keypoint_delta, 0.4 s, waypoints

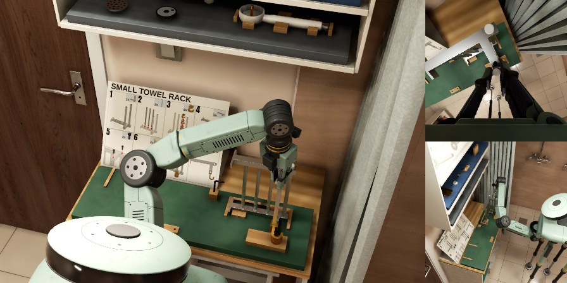R 193 1081 985, 11 99 13, 75 0 -67, 16. Base. Camera 1375, 1 69 72, 100 -1 0

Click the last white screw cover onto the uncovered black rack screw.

R502501503504500495495500504 B500500500
